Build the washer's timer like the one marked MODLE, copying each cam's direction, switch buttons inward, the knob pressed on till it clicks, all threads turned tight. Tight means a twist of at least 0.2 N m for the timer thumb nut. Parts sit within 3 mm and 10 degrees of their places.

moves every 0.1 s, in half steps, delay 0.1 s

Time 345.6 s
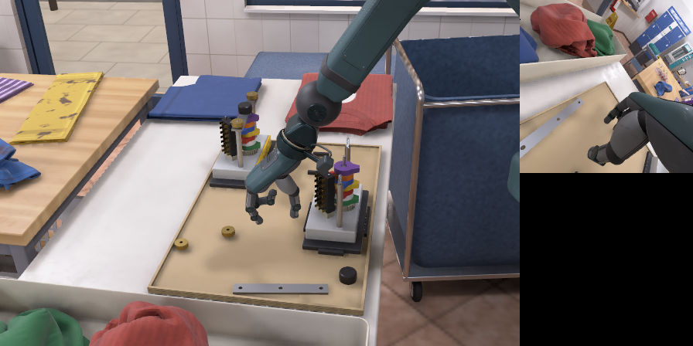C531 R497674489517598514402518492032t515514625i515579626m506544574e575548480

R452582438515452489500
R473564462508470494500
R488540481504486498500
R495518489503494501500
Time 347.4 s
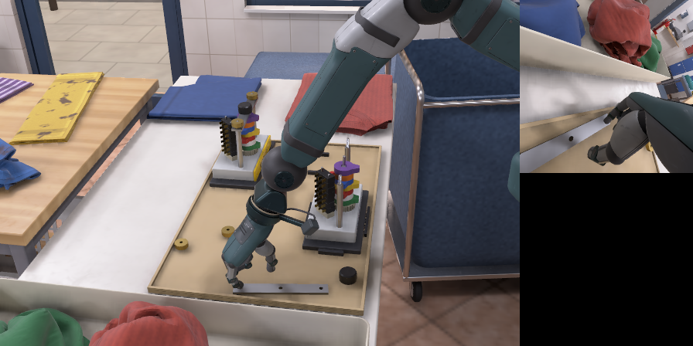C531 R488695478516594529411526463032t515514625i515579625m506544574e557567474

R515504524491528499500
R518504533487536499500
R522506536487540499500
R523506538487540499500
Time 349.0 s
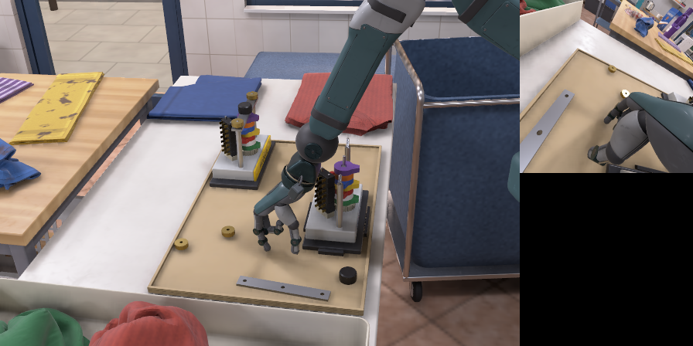C531 R501696500513596475418525552032t515514625i515579625m506544574e562563490

R516500537491532504500
R510500524494520502500
R504498509
R502490499500498500500
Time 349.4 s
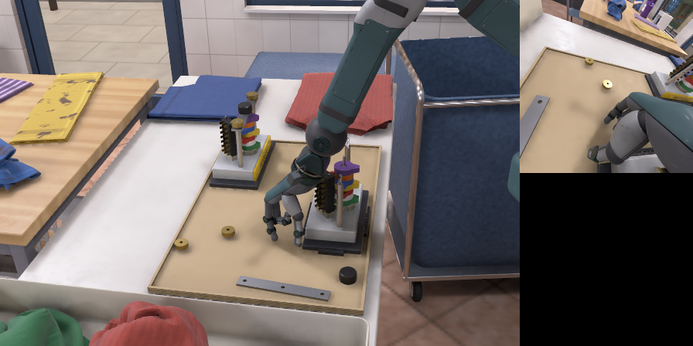C531 R503696507504594466431527567032t515514625i515579625m506544574e564562494

R500484496503494501500
R501486491504490500500
R500492485507484501500
R500496480508480503500
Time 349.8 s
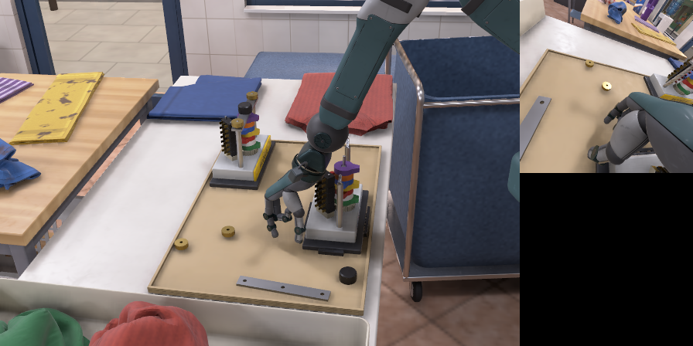C531 R504694506505595468428526565032t515514625i515579625m506544574e565560493

R500498480510478502500
R500496478512472503500
R500494470518460506500
R501492456529442507500
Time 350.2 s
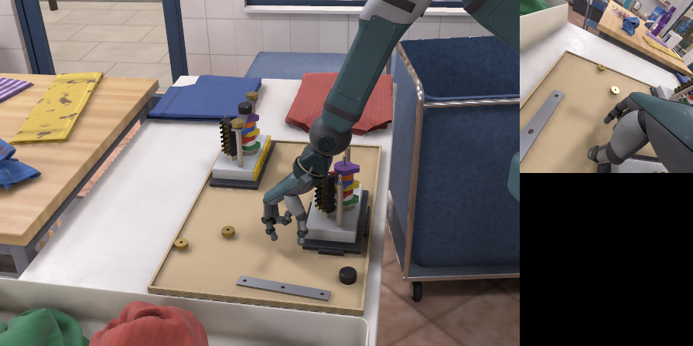C531 R504693502508597476418520554032t515514625i515579625m506544574e565559490

R503494445540424511500
R504494438547418513500
R506492437547420513500
R507494445537436510500
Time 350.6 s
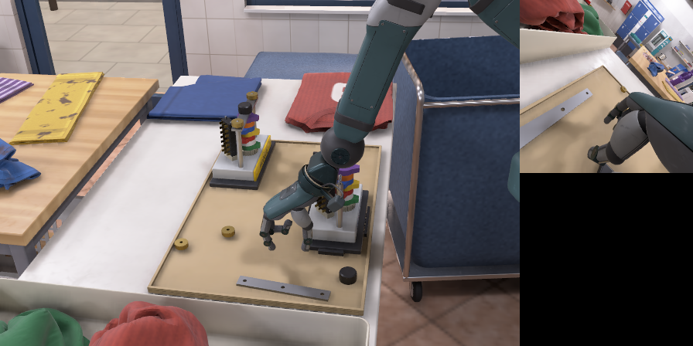C531 R504692493505600506401504510032t515514625i515579625m506544574e566557484

R505496456527456508500
R504498472515476505500
R501500487505490502500
hold
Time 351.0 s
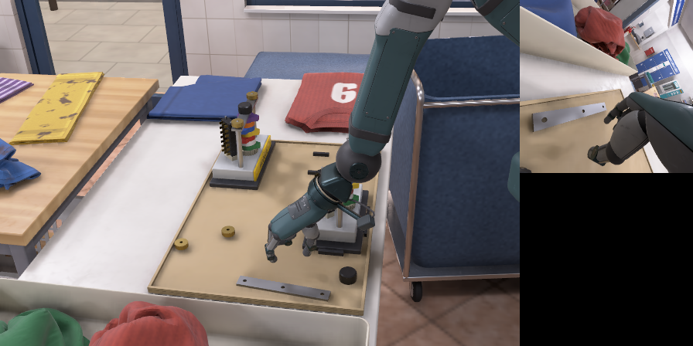C531 R505690485493596527403500476032t515514625i515579625m506544574e566556479

R501500497500498500500
hold
R500500500500500500500
hold
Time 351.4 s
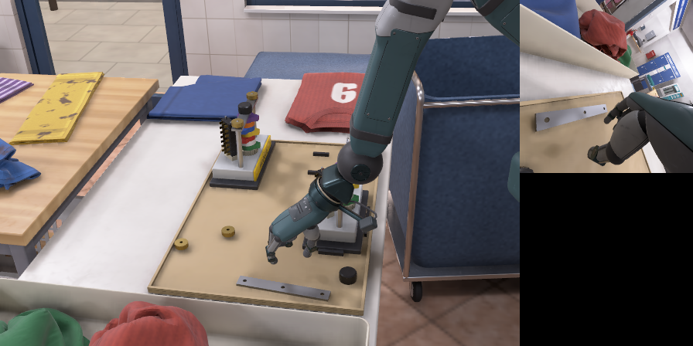C531 R505690485493596528403500474032t515514625i515578625m506544574e566556478

R500500500
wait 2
R482502488494504492500
R462506477489508483500
R450510469484514477500
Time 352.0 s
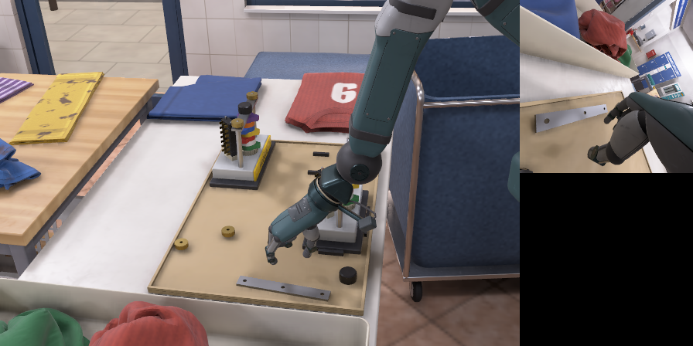C531 R504691484495596526403501475032t515514625i515578625m506544574e565556478

R450512469482518473500
R455512471485518476500
R464512476490514481500
R475516482493510488500
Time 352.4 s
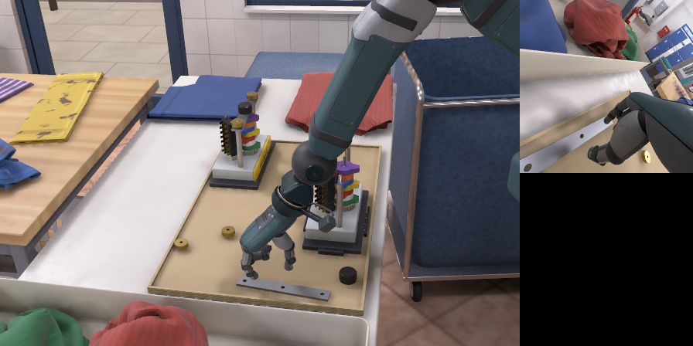C531 R495693478515598514403517485032t515514625i515578625m506544574e561561475

R482520488495506493500
R491514493498504496500
R497506499499502498500
R505500513498508501500
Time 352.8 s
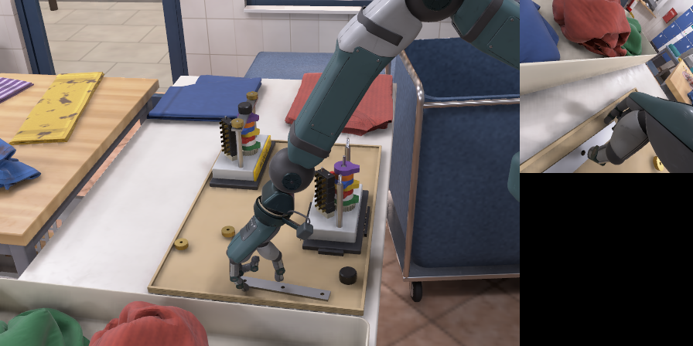C531 R491696475522597510403523490031t515514625i515578625m506544574e557566474

R510500528496516502500i500501500
R512500538496520500500
R513500542496522500500
R514500544494522500500
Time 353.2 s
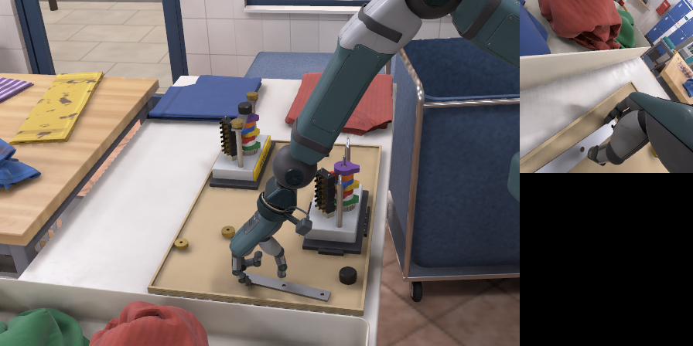C531 R492696479523597505403523498032t515514625i515579625m506544574e558566477

R517500545494524500500
R519500544494524500500
R519500544494522500500
R520500542494522500500
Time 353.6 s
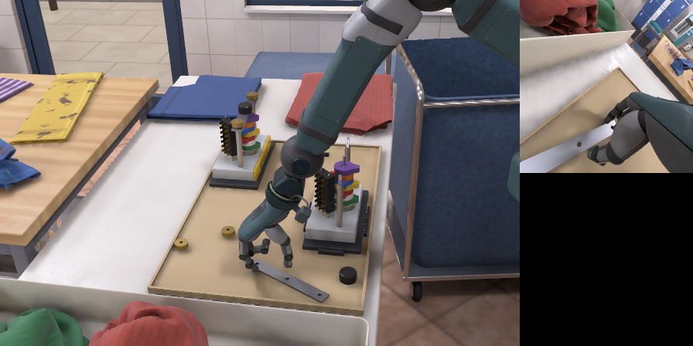C531 R496696488522597497404522514032t515514625i515579625m506544574e559564482

R520500542494524500500
R521500543494522502500
R522500541496522502500
R523500538496522500500
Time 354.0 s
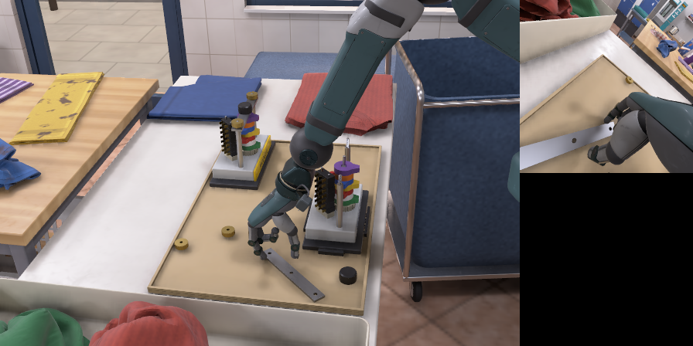C531 R500697496520597489407523529032t515514625i515579625m506544574e561563487

R520500533496518500500
R513500521498512501500
R506498508
R499482503500500500500
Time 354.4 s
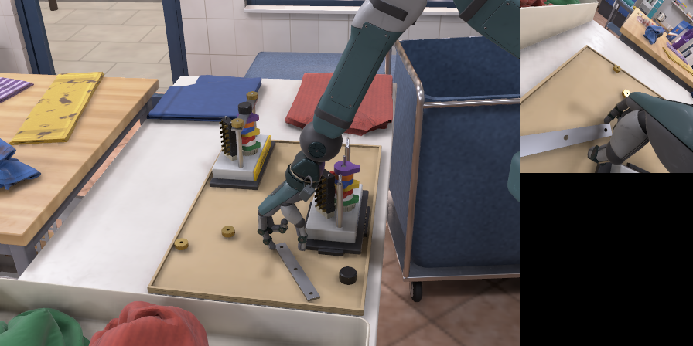C531 R503696502518597484411523540032t515514625i515579625m506544574e563562490

R496466495503494501500
R502468464512470508500
R512484430524444516500
R514494416533430521500
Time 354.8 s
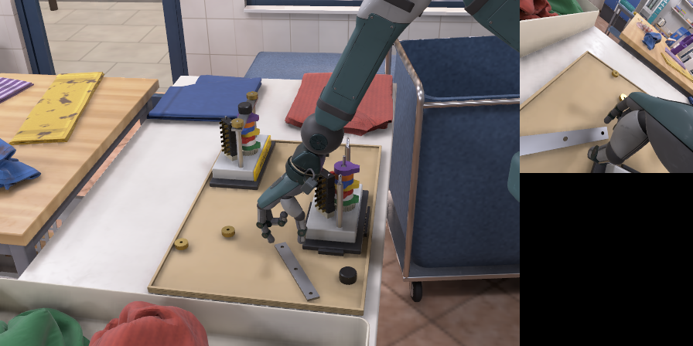C531 R503691499517598489408520533032t515514625i515579625m506544574e565558488

R516496419535432522500
R514496435527446519500
R509498450519464514500
R506500467509480507500
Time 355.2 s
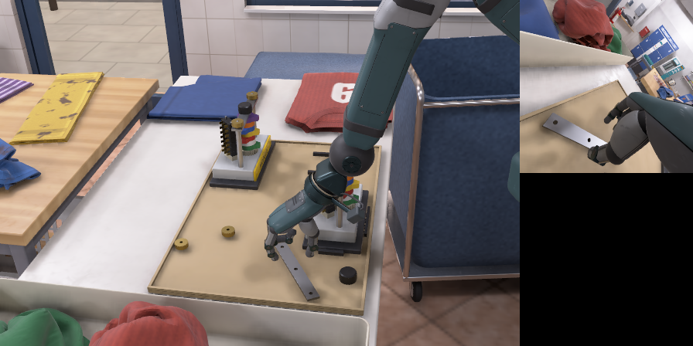C531 R506690485501599516401503490032t515514625i515579625m506544574e566555479

R501500482503490503500
hold
hold
hold
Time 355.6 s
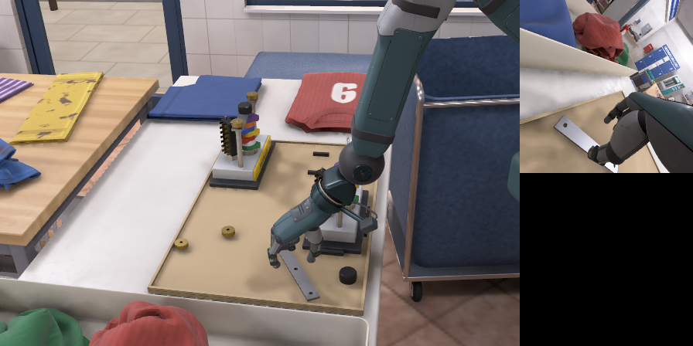C531 R506690481496598521402500481032t515514625i515579625m506544574e566555477

R500500500500500500500
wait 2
Ri500501501
Rt500494500i500508501
Rt500484501i500517501
Rt500477499i500523498
Rt500479498i500519497
hold
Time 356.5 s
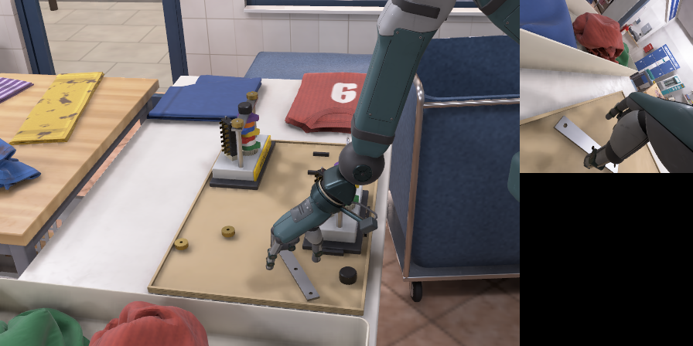C531 R506690481496598521402500481054t515500626i515596626m506544574e566555477

hold
hold
hold
R504502498503496501500t500515501i500488501
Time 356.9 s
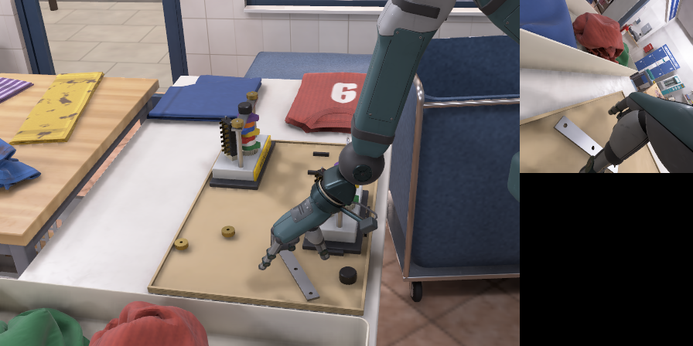C531 R506690481496598521402500481071t515488623i515605624m506544574e566555477

R507504497504494500500t500516500
R507506497504494500500t500514499i500488501
R506506498503496501500t500509493i500488490
R504508498503496501500t501511486i501487485
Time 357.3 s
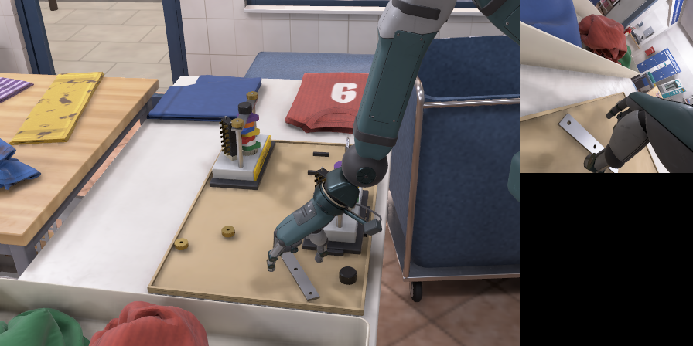C531 R507691481494597523403500477049t515504623i515592625m506544574e566556477

R504510498503496501500t501511484i501488483
R504510498503496501500t501511488i501491490
R504512498t499502496i499501500
R504512498502498499500t500502499i500500501m500500499
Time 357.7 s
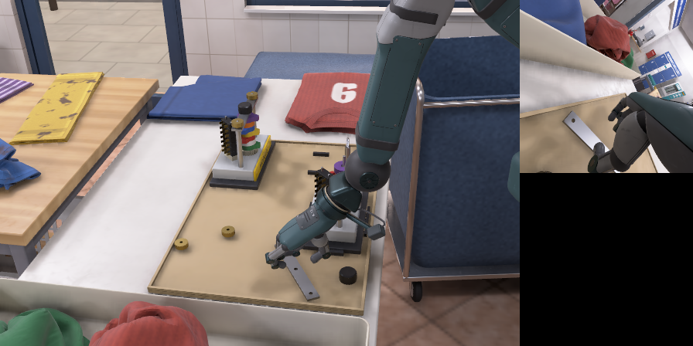C531 R508693480493597525403500475027t516517608i516576608m506544574e565557476

R502512499502496499500t500501499i500498499m500500501
R502512499503496501500t500504498i501494496m500500499
R504514500t500506498i501493496m500500497
R504516500t501504500i501497500m500500501
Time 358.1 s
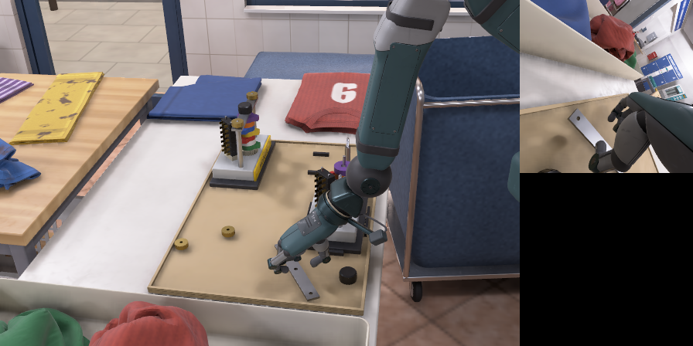C531 R509696480492596526404500472024t516519606i516574607m506544574e563559476

R502516499502498499500t501500500i500499500m500500501
R502516499t501500500i500500501m500500502
R502516499503498501500t500498500i500499500
R502516499t500501500i500500501
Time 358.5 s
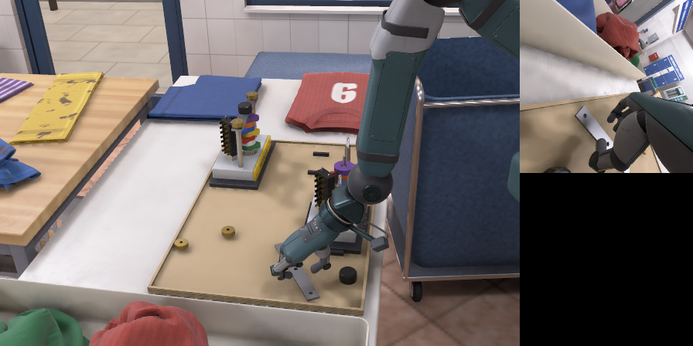C531 R509699480492596527404500471021t517522606i517571607m506544574e561561476

R502518499503498501500
R502518499
R502518499503498501500
hold
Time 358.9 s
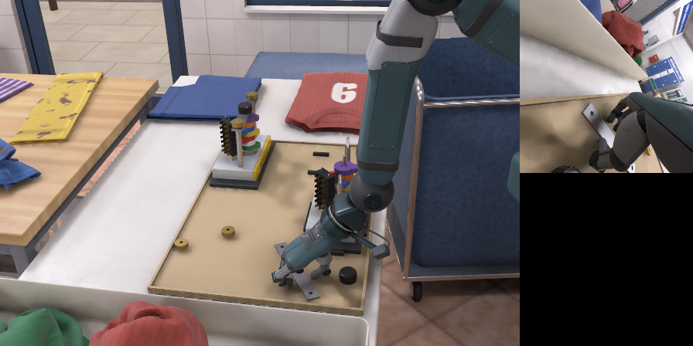C531 R509703480491596528405500470020t517522606i517571608m506544574e558565476

R504508498
hold
Ri500501501
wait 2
Rt500505500i500496501
hold
Rt501504500
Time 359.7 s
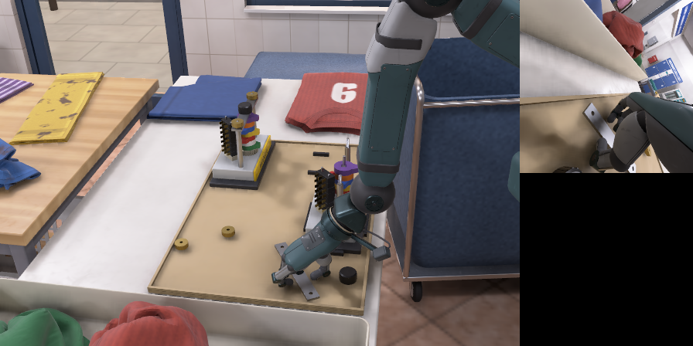C531 R509703480490595528405499470019t517523606i517571607m506544574e558565476

Rt501502501i501496501
Rt500497501i500496501
Rt500497500
Ri501495500
hold
Rt500499500i501495500
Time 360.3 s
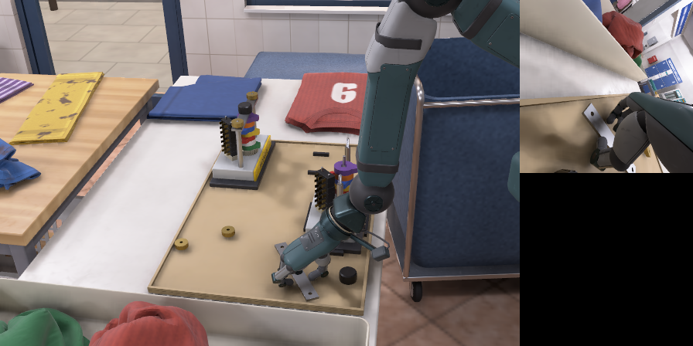C531 R509703480490595528405499470017t517524606i517568607m506544574e558565476

Rt500502500i500498500
Rt501506498i501495498m500500498
Rt501510497i502491496m500500497
Rt501510497i502490497m500500497
Rt501508498i501492498m500500497
R500504504497504497500t501508498m500500497
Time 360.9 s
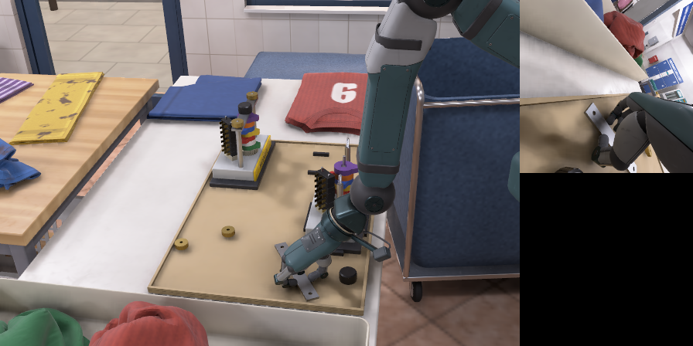C531 R509703480490595528405499469011t517528605i518564605m506544571e558566476

R495502509491514495500t501509498i501491498m500500497
R490500513485520495500m500500497
R487500514483524496500t502509497i502491497m500500497
R489502511486520497500
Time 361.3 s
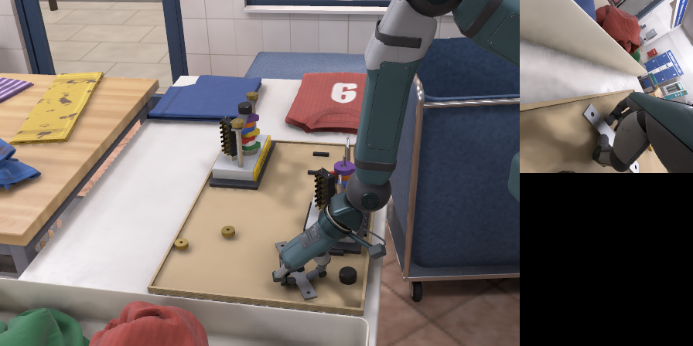C531 R509703481494597523403500477010t516529606i518564607m506544568e558565477

R494504507493512499500t502509496m500500497
hold
R497504503
R497504503500502500500m500501498
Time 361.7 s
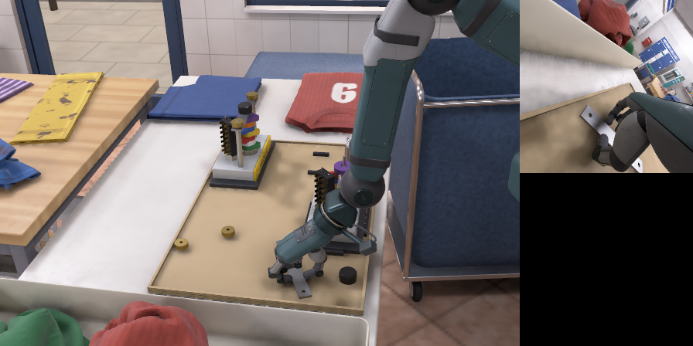C531 R508703482497598518401500486010t517529606i519564607m506544564e558565478

hold
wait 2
R499500503
R499496503
R498490501
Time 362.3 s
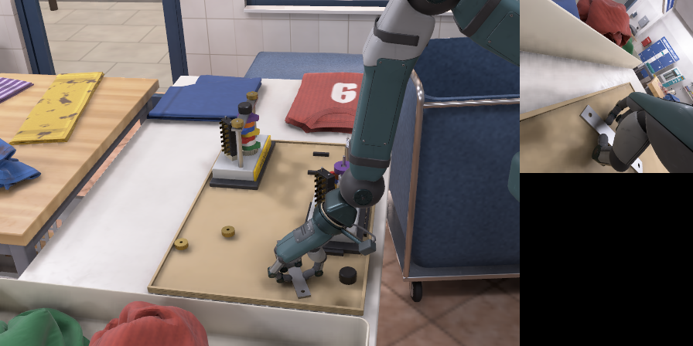C531 R507703482498598518401500486010t517529606i519564607m506545563e558565478

R500484500t500505497i500494497
R500484500t500503498i500496498
R500486500500500500500
R503492492500498500500i500496498
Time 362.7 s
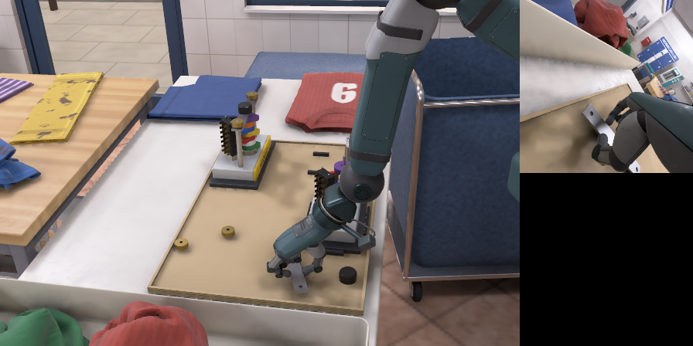C531 R507700482497598517401500487010t518529606i518564607m506545563e560563478

R506496482500496500500
R505498476500496500500
R504498474500494500500
R505500476500494500500
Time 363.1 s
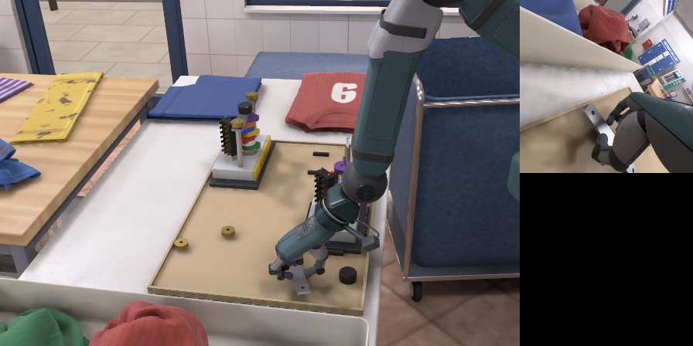C531 R508699478497598517401500484010t518529606i518564607m506545563e561562476

R504500479500494500500
R503502486
R501506493
R499510498
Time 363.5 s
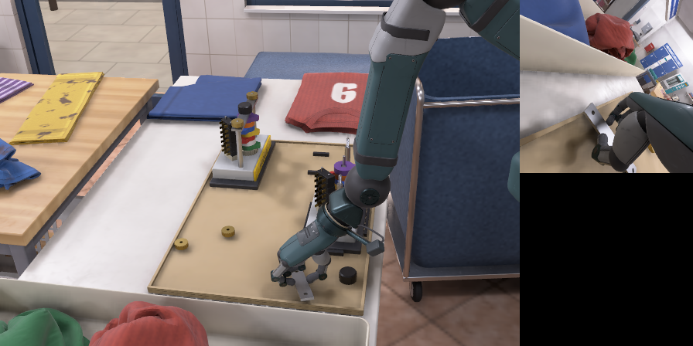C531 R509699475496598517402500481010t518529606i518564607m506545563e561561474

R500510500
hold
hold
hold
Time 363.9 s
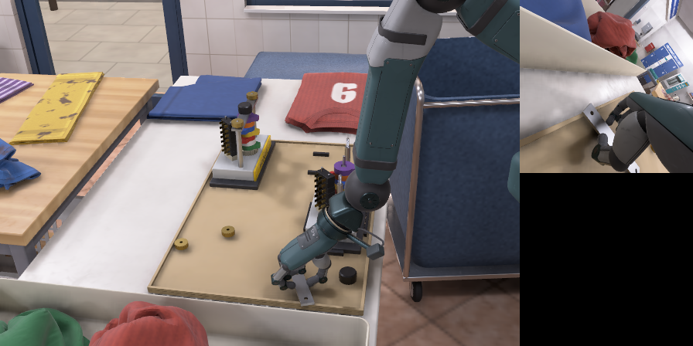C531 R509701475497598517402500481010t518529606i518564607m506545563e559563474

Rt499502498
hold
hold
Rt499501499i500498499
Rt501500500i500499500
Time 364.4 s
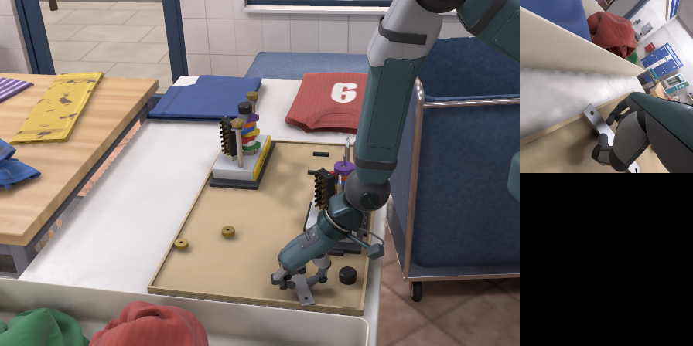C531 R509701475496598517402500481010t518529606i518564607m506545563e560563474

Rt500498500i500502500
Rt500495502i500504500
Rt499493501i499507500m500499503
Rm500499507
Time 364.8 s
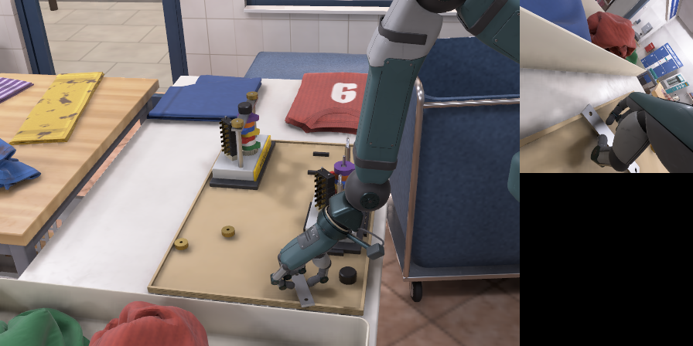C531 R509701475496598517402500481014t518526607i518567607m506545563e560563474

Rt499497499m500499509
Rm500499507
Rm500500505
hold
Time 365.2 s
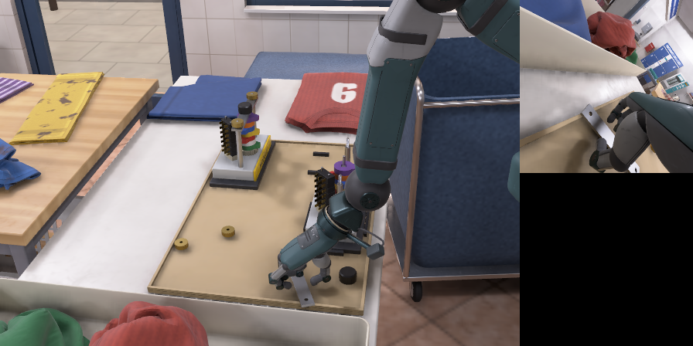C531 R509701475496598517402500481020t517522607i517571607m506543572e560563474

R498500510500502500500
R493500529502504499500m500500501
R491504541502506499500
R493512540503506501500
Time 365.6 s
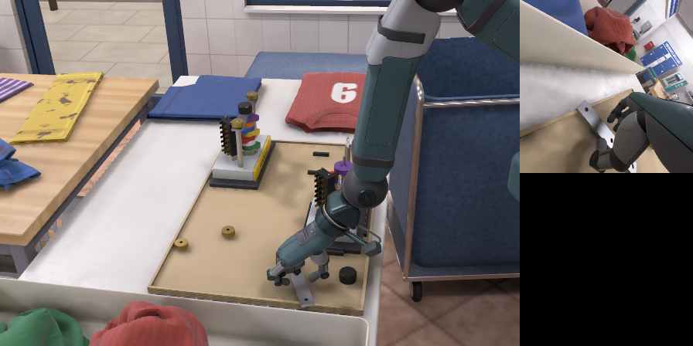C531 R508701478497598518402500483020t517522606i517571607m506543574e559563475

R495516528503504501500
R496510517
hold
R502502504i500501501
